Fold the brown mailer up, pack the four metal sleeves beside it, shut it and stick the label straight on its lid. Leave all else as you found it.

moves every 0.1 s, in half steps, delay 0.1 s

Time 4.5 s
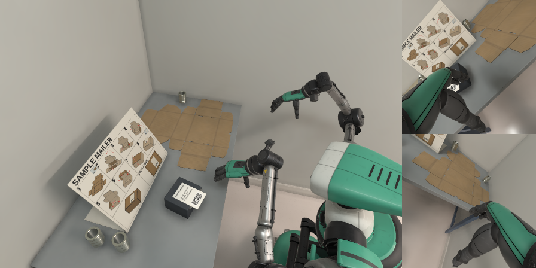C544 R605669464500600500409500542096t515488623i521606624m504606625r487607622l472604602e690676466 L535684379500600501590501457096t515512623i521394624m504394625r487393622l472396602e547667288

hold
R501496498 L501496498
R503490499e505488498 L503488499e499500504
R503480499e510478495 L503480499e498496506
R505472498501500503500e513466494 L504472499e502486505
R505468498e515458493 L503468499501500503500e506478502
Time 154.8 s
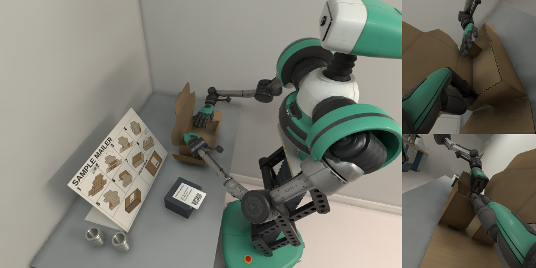C544 R513716490491584446464447423028t550605575i526643597m505653602r482645597l460625583e584657494 L491703438476595521499522402000t512458623i521447626m505445625r490457556l478458551e547655336

Rt501499501l499497504 L491512489i504500500m498499500
Rl499496505 L493506485t500502500i501499500m499499500
L493496483t501502500i500498500m500498500
Rt501499500l499495506 L493492483t501506500i500492500m500495499r500501501l500501501
L492490487t502512500i500484500m500488499r500500503l500500503
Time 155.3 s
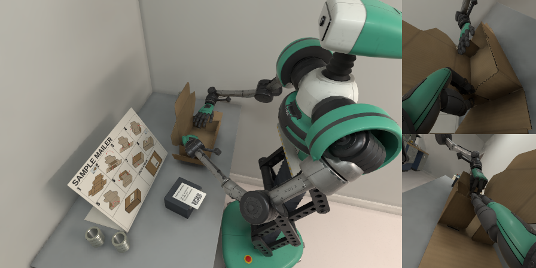C544 R513716490491584447465447423028t550605575i526643597m505653602r482645597l460624584e584657494 L490704434477595520497520402004t513462623i525445627m503440626r490457556l478458551e547654334

Rl499495506 L491486489t502516501i499485498m501483498r500501504l500501504
Rt501500501 L496474492499500497500t501511501i499488499m502484499r500502507l501502506
Rt503499500l499496504 L504460495500498494500t501506501i499495499m504491500
Rt501500500 L506440494506496489500m502502501r500501504l501500502
L507424486512496485500m501507501r500500502l500500502
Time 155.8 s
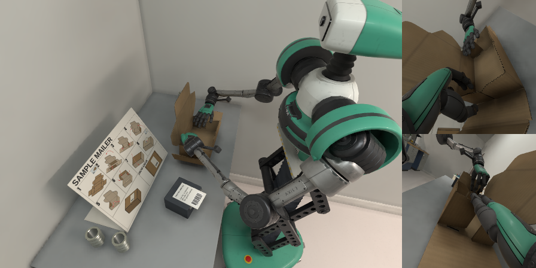C544 R513716490490584447465447423028t551605574i526643597m505653602r482645597l460623585e584657494 L490696431479596520499521402038t515477624i524428625m506420625r490460564l478460558e546653331

Rt500500501l500496504 L509416474517496482500m500507500r500500502
L509418461523494482500m500504500
L507440437527494484500
Rt500499501 L504464415529494484500l501501501
Rt499499502l499498503 L496480406527496488500
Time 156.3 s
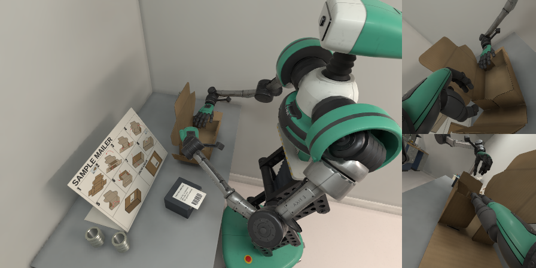C544 R513716490491584447465447423028t551606574i526643597m505653602r482645597l460621586e584657494 L493676420491592538507539408035t515478624i524428625m506428625r490460566l478460559e549651319

L491492408523496493500
Rt501499502 L487508421520498498500
Rt500499501 L484526435517500500500
Rt500499501l500497504 L484544448513500500500
L485552459510500501500
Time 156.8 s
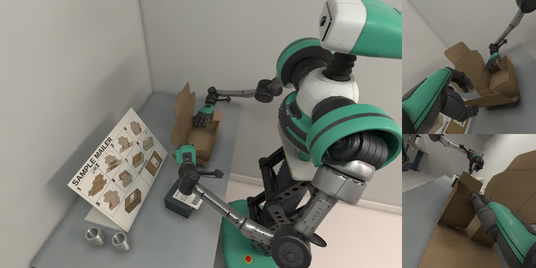C544 R513716490490584447465447423028t551605575i526643597m505653602r482645597l460624584e584657494 L491679398493583556511556418035t515478624i524428625m506428625r490460566l479461560e563654306

Rl500496504 L491536478
Rl500494506 L496514494
hold
Rt501500500l499497503
Rl499497503
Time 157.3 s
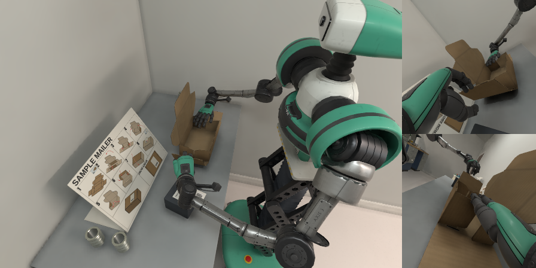C544 R513716490491584447465447423028t550605575i526643597m505653602r482645597l461621587e584657494 L490683395493581558510558419035t515478624i524428625m506428625r490460566l479461560e564655306

L497504501
Rl499497503 L499524504
Rl499497503 L499544508498500499500
L502548513
L502540518
L502528520
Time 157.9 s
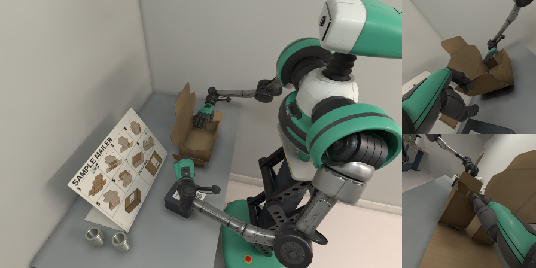C544 R513716490491584447465447423028t551606574i526643597m505653602r482645597l460621586e584657494 L490691396493582557511557419035t515478624i524428625m506428625r490460566l479461560e565658310

L503516522498502499500
Rt500499501l499498503 L504508527500504500500
L504502531502504501500e490502511
Rl499498503 L505494534508504501500
Rl499498503 L505486535515506501500
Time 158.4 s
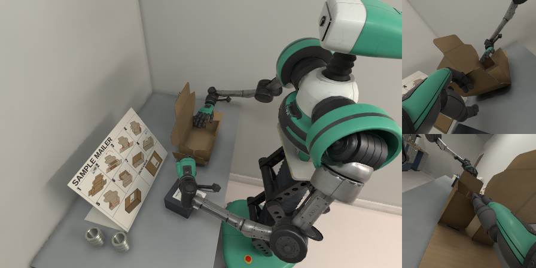C544 R513716490490584447465447423028t550605574i526643597m505653602r482645597l460623585e584657494 L491694402494582558509558419035t515478624i524428625m506428625r490460566l479461560e564659313

Rt500499502 L505484540518506502500
L505486542518506502500
L506490544521508501500
Rt500500501l500495506 L507492542519508500500
L503496528513506500500
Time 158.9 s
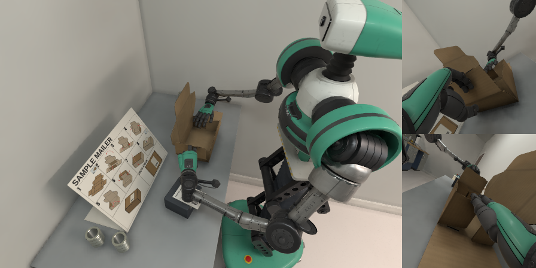C544 R513716490490584447465447423028t550605575i526643597m505653602r482645597l460625583e585657494 L493690413497571570503570429034t515478624i524429625m506428625r490460566l479461560e563662321

Rl500495506
Rt499500500 L499500502500500500500i500500501
Rt500499500l500495505
Rt501500500
L498502506t500503500i500497500m500497500
